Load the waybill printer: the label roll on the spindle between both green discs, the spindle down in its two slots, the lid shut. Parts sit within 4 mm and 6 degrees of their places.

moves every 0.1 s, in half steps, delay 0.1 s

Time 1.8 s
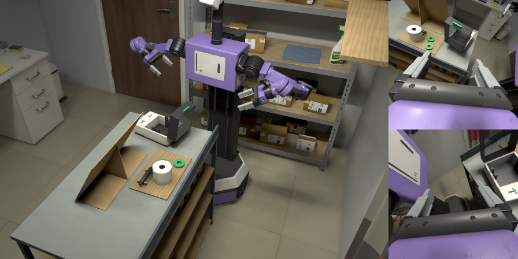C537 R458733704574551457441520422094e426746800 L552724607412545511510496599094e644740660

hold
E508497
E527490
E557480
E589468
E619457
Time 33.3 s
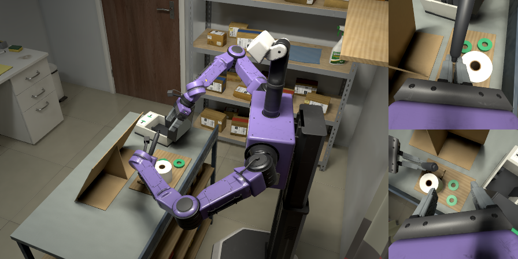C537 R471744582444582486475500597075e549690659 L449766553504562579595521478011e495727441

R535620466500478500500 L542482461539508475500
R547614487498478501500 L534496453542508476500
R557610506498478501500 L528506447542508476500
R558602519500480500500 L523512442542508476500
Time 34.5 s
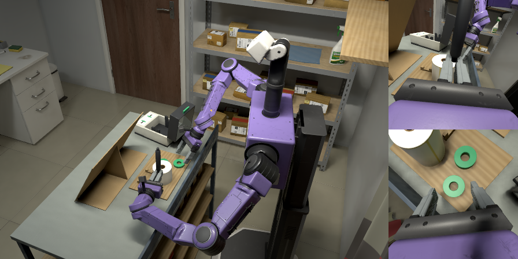C537 R483789578450582472452500588075e547708660 L461765531526501597597500474011e513744429

hold
R497506497
R491514495
R485526491
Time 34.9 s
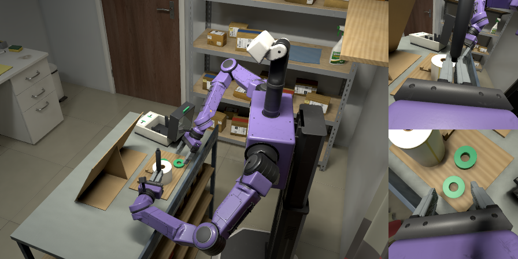C537 R482789578450582472452500588075e546708660 L462765531526500596596500474011e513744429

R478532490
R480530489
R486522493
R492512497
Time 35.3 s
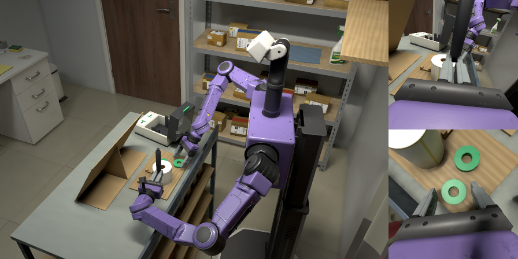C537 R479794576450582472452500588075e542710657 L462766531526500596596500474011e513744429

R497506499
hold
hold
hold
R500500500500500500460
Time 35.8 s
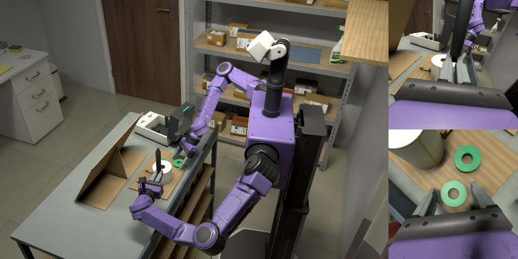C537 R478796576450582472452500588075e541711656 L462766531526500596596500474011e513744429

R500498500500500500460
R500498500500500500460
R500500500501500502490
R500500500500500500490
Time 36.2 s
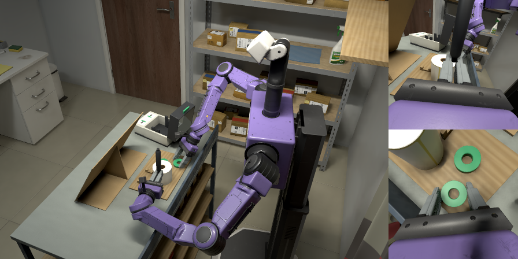C537 R478795576450582472452500588057e541711656 L462766531526500596596500474011e513744429

R502500499500500500490
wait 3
R500500500
hold
hold
R500492500
R500480500
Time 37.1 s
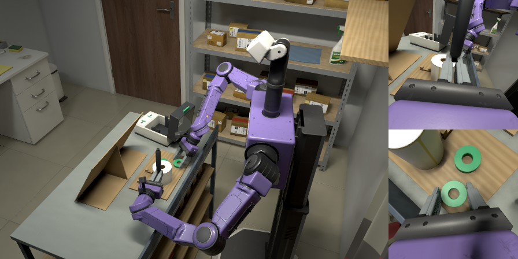C537 R478796575449582472452500588057e541711656 L462766531526500596596500474011e513744429

R498458494e506484504
R497436488498498501500
R493412479498496501500
R489396474498496501500
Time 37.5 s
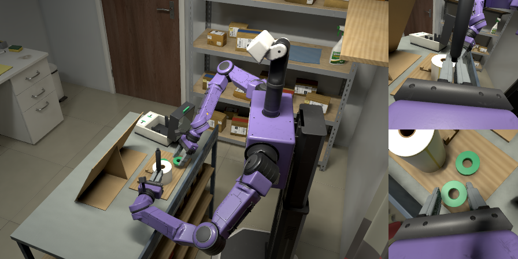C537 R478790575449582472452500588057e542709657 L462765531526500596596500474011e513743430

R486384467498494501500
R486380461498494501500
R485380459498494501500
R483382455496494502500
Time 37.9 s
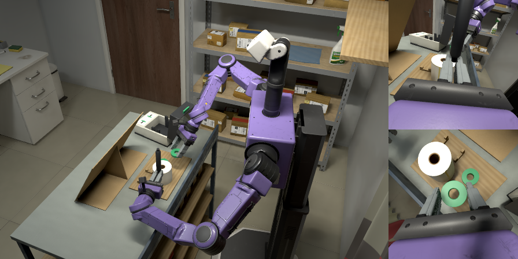C537 R476771570450581470449501586057e541700657 L462766531526500596596500474011e513743430

R482386451
R477390445496494502500
R475394437498494501500
R473398431496494502500e464458456
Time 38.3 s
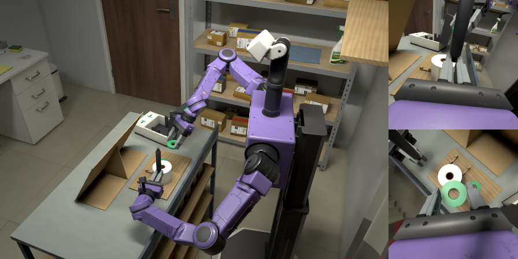C537 R473752562450580467447502585057e539690653 L462765531526500596596500474011e513743430

R472398427496494502500e459464450
R471400426496494502500e460464447
R468410420496494502500
R467428416496494502500
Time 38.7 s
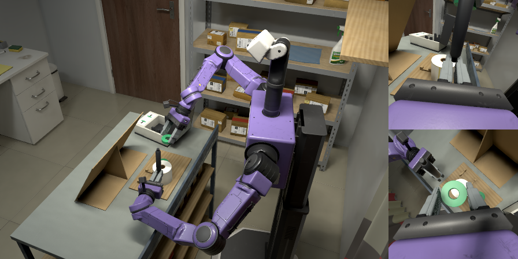C537 R468735550451579464444503583057e532683645 L462765531526500596596500474011e513743430

R466456414496494502500
R468480418496494502500
R475500435
R480508452
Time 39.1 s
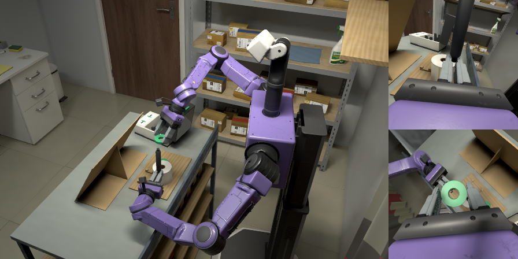C537 R463725536452579461441504581057e525679633 L462766531526500596596500474011e513743430

R489508474
R495504489498500501500
hold
hold
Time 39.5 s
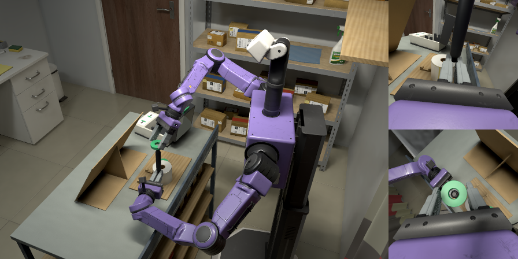C537 R460726529452578460440504580057e521680628 L462766531526500596596500474011e513743430

R501502502
R502508499
R502516499499500503500
R501524497
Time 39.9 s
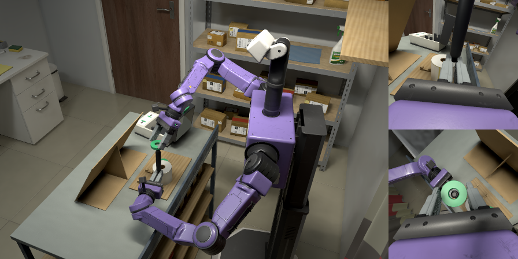C537 R460727529452578460440505580057e521680628 L462766531526500596596500474011e513743430

R501532497
R499540498
R498550496
R498558496
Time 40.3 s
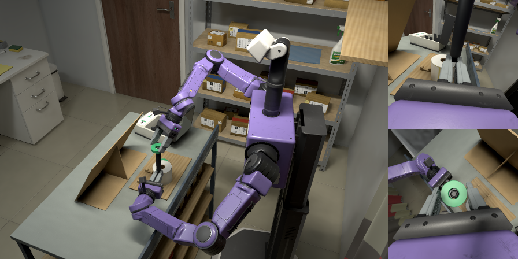C537 R460732529451577459440504580057e520682628 L462766531526500596596500474011e513743430

R500570494
R500580494
R500584494
R498584494
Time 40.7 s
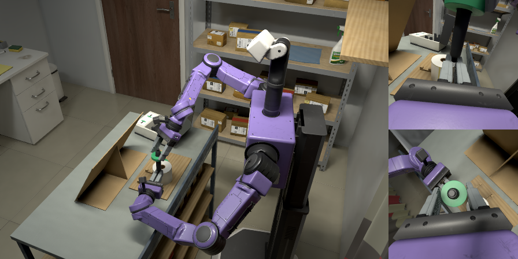C537 R460743528451577459440505580057e518686627 L462766531526500596596500474011e513743430

R498574494
R498562496
R498542496
R499526498
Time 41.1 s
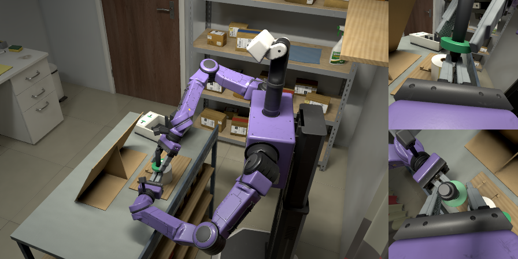C537 R459756527451577459440505580057e515693626 L462766531526500596596500474011e513743430

hold
hold
hold
hold
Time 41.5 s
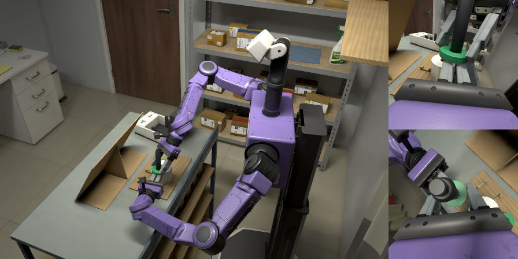C537 R459759527451577459440505580057e515694625 L462766531526500596596500474011e513743430

R500500500500500500518
hold
hold
hold
R503498503
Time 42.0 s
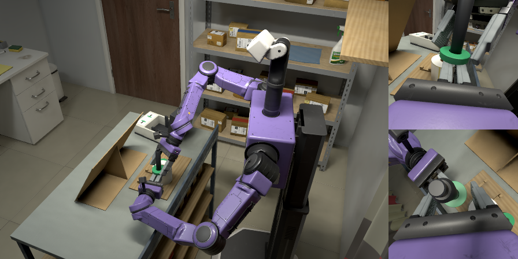C537 R459759527451577459440505580075e515694625 L462766531526500596596500474011e513743430

R510496509
R521492519
R535486531
R540480548500504500500
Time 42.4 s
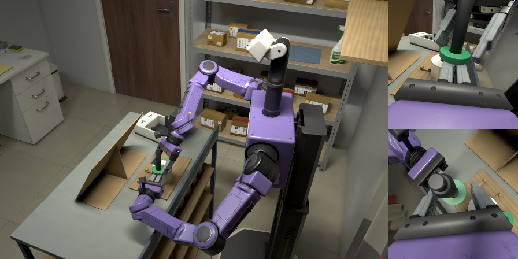C537 R461759528451577459440504580075e515694626 L462766530526500596596500474011e513743430

R541472565501510502500
R531474584501518502500
R520486600501526502500
R511508608502532504500
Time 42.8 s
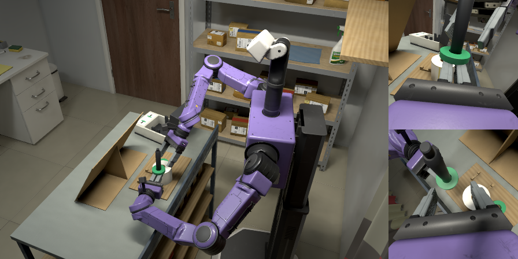C537 R467755538449577462444504583075e522691636 L462766531526500596596500474011e513743430

R504534613502536504500
R503556614502536506500
R503568614502536506500
R503574610502536506500
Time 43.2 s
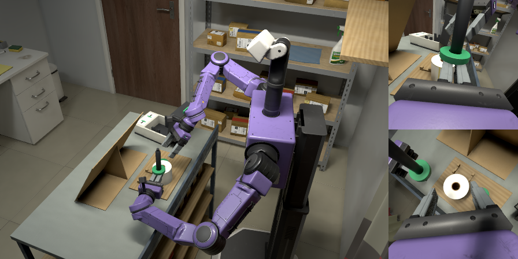C537 R468758556441576473461503592075e530692646 L462766531526500596596500474011e513743430

R504580598500536504500
R500586578500536504500
R497594554502532504500
R487592531502526504500
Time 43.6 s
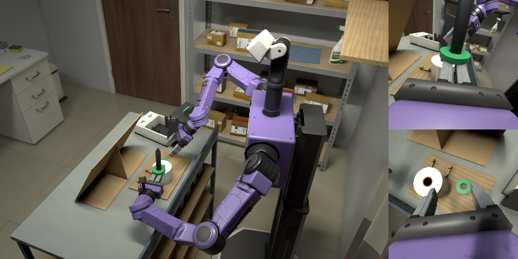C537 R469772573434574486481502598075e536699653 L462765531526501596596500474011e513743430

R479584513502520504500
R476566504
R478544500
R485524500
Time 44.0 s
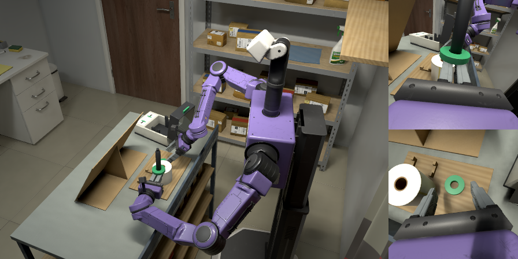C537 R466786577431573495494501600075e531707649 L462766531526501596596500474011e513743430

hold
R497504499
hold
hold
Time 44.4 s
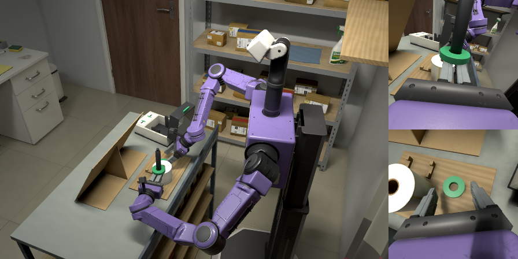C537 R464789577431572496494501600075e530709648 L462766531526500596596500474011e513743430

hold
R496504500
R488512498
R480522498
R473528498
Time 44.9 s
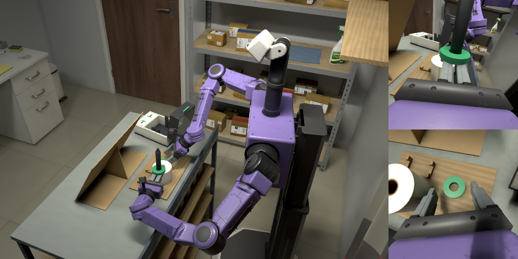C537 R463790577431572495494501600075e529710647 L462765531526500596596500474011e513743430

R473526498
R480520500
R489512500
hold
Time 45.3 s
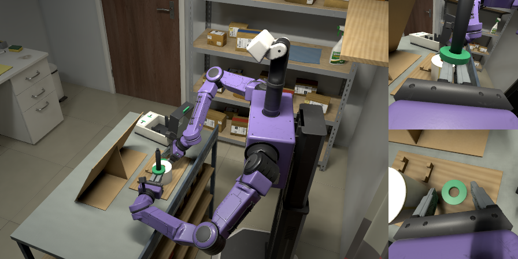C537 R459795577431573496494501600075e527712645 L462766531526500596596500474011e513743430

hold
hold
R500500500500500500460
R500500500500500500460
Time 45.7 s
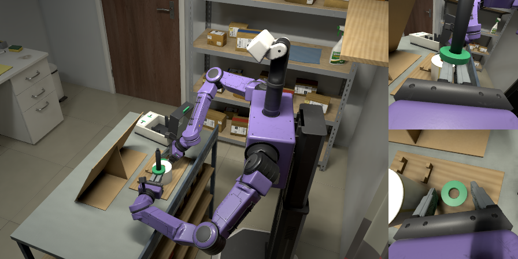C537 R458795577431572495494501600075e527713645 L462766531526500596596500474011e513743430

R500500500500500500460
R500500500500500500490
R500500500500500500490
R500500500500500500490
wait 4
R500490500
R502480499
R500456496500496500500
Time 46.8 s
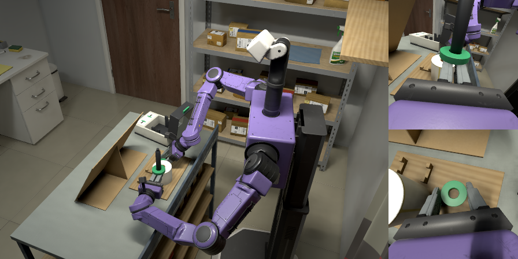C537 R458795577431573495494501600057e527713645 L462766531526500596596500474011e513743430

R501434491500490500500
R501408482500478500500
R502392473500470500500
R502384464500464500500
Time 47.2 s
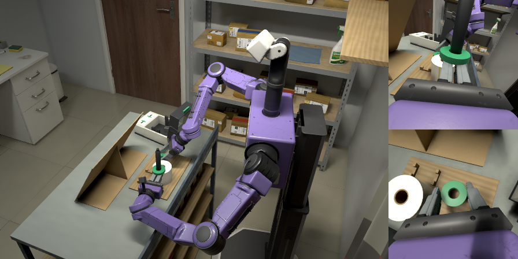C537 R458783575432572490487501599057e529707647 L462766531526500596596500474011e513743430

R503384455500460500500
R504392442500458500500e514448503
R505406430500458500500
R509440423500458500500
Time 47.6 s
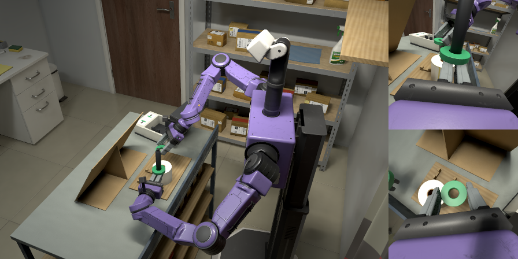C537 R459764567436573476465500594057e533696649 L462765531526500596596500474011e513743430

R508476421500460500500
R505520430500462500500
R505550444500464500500
R505558461498472501500
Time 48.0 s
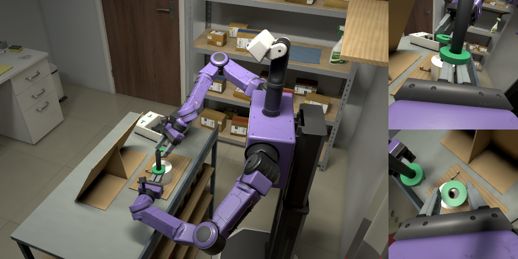C537 R460761554443573462444500583057e530693646 L462766531526500596596500474011e513743430

R504548474498480501500
R503530488
R502514495500494500500
hold
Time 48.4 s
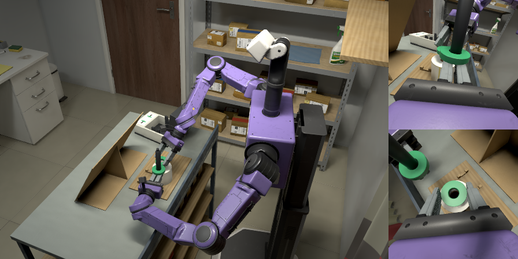C537 R460769550448572455435500576057e526697643 L462766531526500596596500474011e513743430

hold
hold
R500504500
R500510500
R500520500
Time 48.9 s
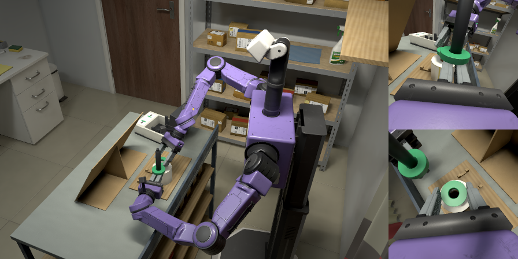C537 R460769550448572455434500575057e526697643 L462766531526500596596500474011e513743430

R500524500502500499500
R500526500
R500524500
R500518500
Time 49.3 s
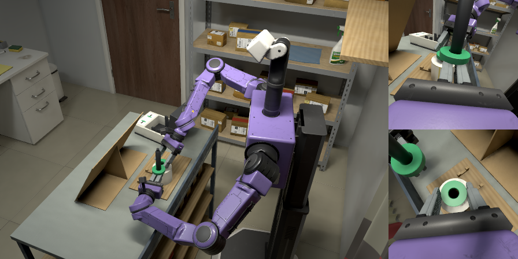C537 R460773550448573455434500575057e525699643 L462766531526500596596500474011e513743430

R500510500
hold
R501502502
hold
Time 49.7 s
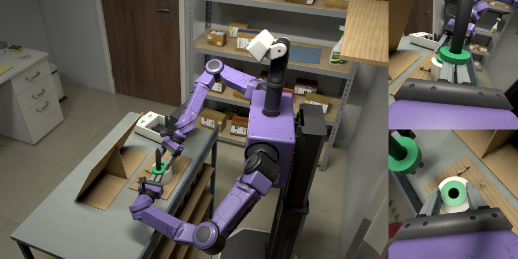C537 R460775550448573455434500575057e525701642 L462766531526500596596500474011e513743430

hold
hold
R502500499500500500537
hold
hold
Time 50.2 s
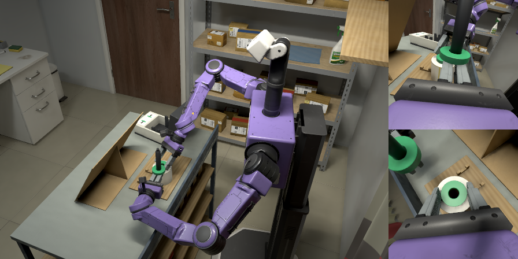C537 R460775550448573455434500575074e525701642 L462766531526500596596500474011e513743430

R500500500
hold
R502502504497500503500
R506504504493500509500
R510510509485500517500
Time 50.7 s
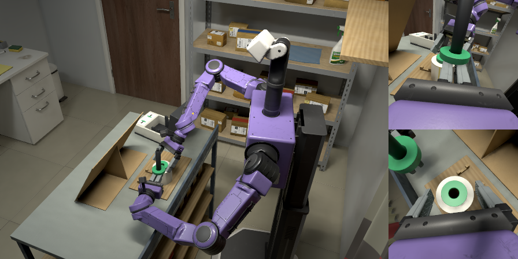C537 R460775550448573455434500575094e525701643 L462766531526500596596500474011e513743430

R514514512481500521500
R514524513478500525500
R513530510478500525500
R509536507478500525500
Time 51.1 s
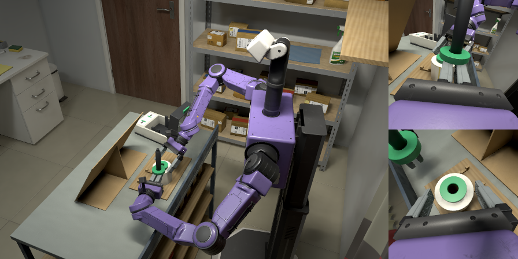C537 R462778552441562449434500575094e531711649 L462766531526500596596500474011e513743430

R503538503480500524500
R498538501481500523500
R494536496483500522500
R490528491484500518500
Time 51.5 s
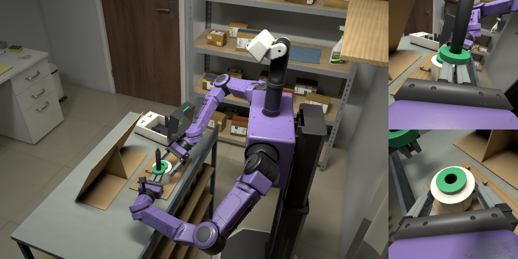C537 R463784552434547442434500575094e539728652 L462766531526501596596500474011e513743430

R486520488487500514500
R486510488491500510500
R489504489494502507500
hold
